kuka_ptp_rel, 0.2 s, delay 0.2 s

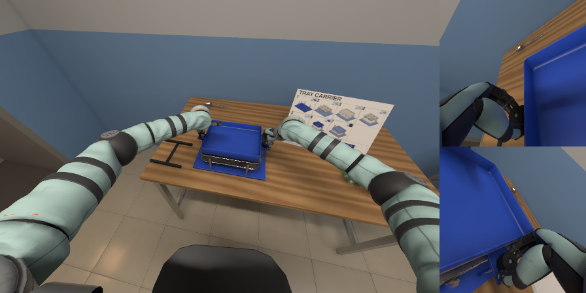R joints 56 44 -53 79 67 -64 46, 608 -184 126, -1 -1 -100, 95 30 -1, 27, tips 13 20 104, 18 61 105, 3 58 105. L joints 73 28 -71 59 64 -82 104, 652 138 128, 0 -1 -100, -90 -43 1, 26, tips 12 -21 104, 18 -60 105, 4 -59 105. Torso joints 300. Base. Head 4 44. Camera 113 3 647, 66 5 -75, 7 -100 -1

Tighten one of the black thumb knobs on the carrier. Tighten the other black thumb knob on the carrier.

R: PTP_REL {A1 0.89, A2 -6.27, A3 1.32, A4 -2.95, A5 -2.63, A6 -19.40, A7 29.44}
R: GRIP(7.0)
R: SET_thumb({thumb_x 2.2, thumb_y 23.6, thumb_z -11.5})
R: SET_index({index_x -0.8, index_y -16.8, index_z -6.0})
R: SET_middle({middle_x 1.0, middle_y -9.5, middle_z -4.6})
L: PTP_REL {A1 -1.49, A2 3.53, A3 1.60, A4 -0.70, A5 9.56, A6 15.37, A7 -36.58}
L: GRIP(6.9)
L: SET_thumb({thumb_x -0.1, thumb_y -2.1, thumb_z -0.4})
L: SET_index({index_x 0.3, index_y 2.7, index_z -0.7})
L: SET_middle({middle_x 0.4, middle_y 2.2, middle_z -0.3})
SET_base({forward 0.0, left 0.0, turn_left -0.05})
